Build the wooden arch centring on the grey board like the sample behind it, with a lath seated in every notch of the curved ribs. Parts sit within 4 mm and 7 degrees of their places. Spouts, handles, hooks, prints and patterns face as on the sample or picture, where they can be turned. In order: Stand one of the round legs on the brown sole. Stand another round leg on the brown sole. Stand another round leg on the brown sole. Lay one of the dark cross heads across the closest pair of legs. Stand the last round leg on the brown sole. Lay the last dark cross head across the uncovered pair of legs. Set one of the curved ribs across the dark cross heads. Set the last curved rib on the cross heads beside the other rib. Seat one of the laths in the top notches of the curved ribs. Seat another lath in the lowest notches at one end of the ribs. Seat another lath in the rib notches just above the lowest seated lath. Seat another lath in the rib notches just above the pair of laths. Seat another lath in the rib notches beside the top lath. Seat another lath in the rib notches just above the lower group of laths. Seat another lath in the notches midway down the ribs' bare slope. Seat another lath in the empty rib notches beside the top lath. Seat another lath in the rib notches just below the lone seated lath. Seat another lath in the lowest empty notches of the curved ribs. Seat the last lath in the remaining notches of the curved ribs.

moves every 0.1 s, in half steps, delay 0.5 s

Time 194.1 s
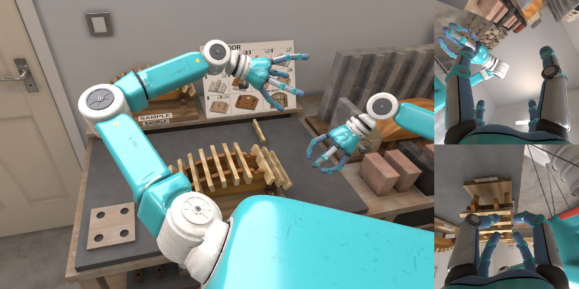C539 R577633397444582490451457424036t500475623i525500623m500525623r475500623e660595354 L552586422596528498497516599126t500573623i573500623m500427623r427500623e443586381

R555480482499528475500
R555482482500530477500
R555484480502530477500
R556486478504530476500
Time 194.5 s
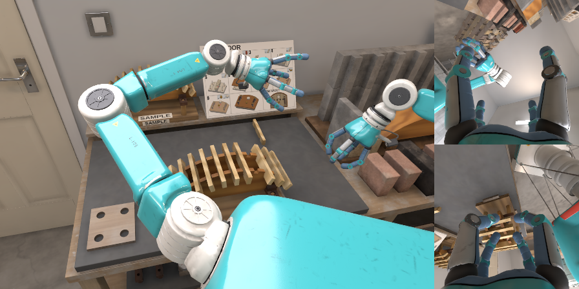C539 R589627395459591496429465439037t500475623i525500623m500525623r475500623e664585349 L552586422596528498497516599126t500573623i573500623m500427623r427500623e443586381

R556486478504530478500
R556488478504530478500
R556492478506530477500e515470467
R556494478509530479500
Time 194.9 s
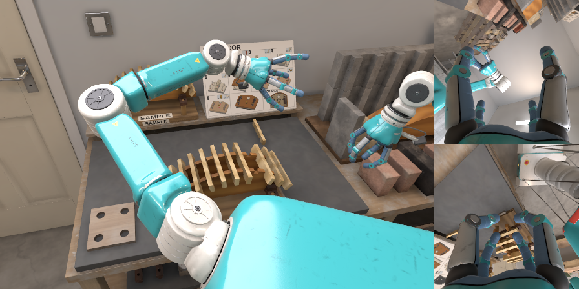C539 R601623392476597502412479457037t500475623i525500623m500525623r475500623e668575343 L552586422596528498497516599126t500573623i573500623m500427623r427500623e443586381

R556496476509530481500
R556500476509530481500
R550504479508524483500
R543508482507518488500
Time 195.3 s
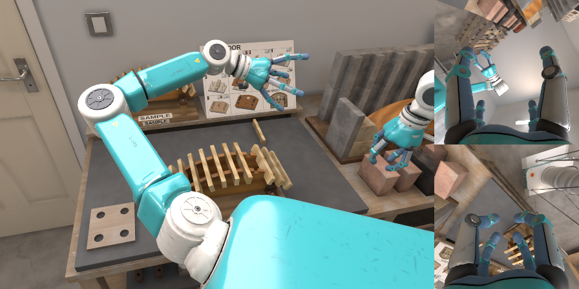C539 R614621387493599508403495478037t500475623i525500623m500525623r475500623e672569336 L552586421596528498497516599126t500573623i573500623m500427623r427500623e443586381

R526512488504510493500
R511510495
R501506498
hold
